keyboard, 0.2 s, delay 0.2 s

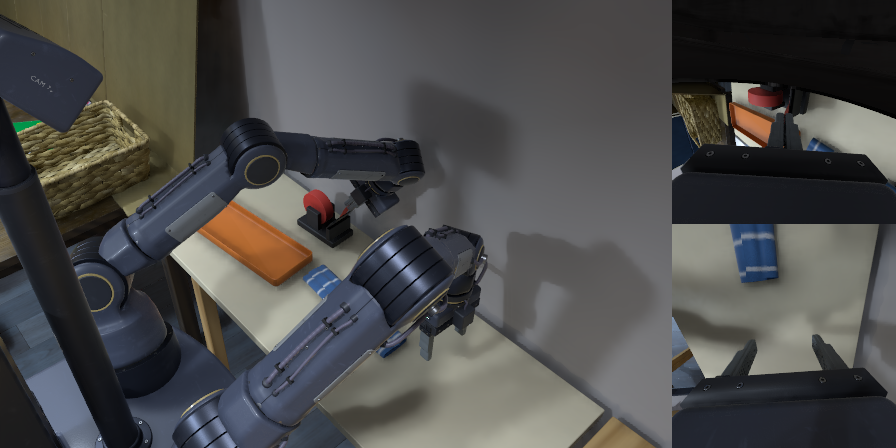R 180 924 746, 0 100 0, 77 0 63, 80. L 20 879 1090, -44 79 43, 55 62 -56, 1. Base. Camera 1011, -1 65 76, 100 2 0

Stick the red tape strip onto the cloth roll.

L> d6 r23 s8 z3
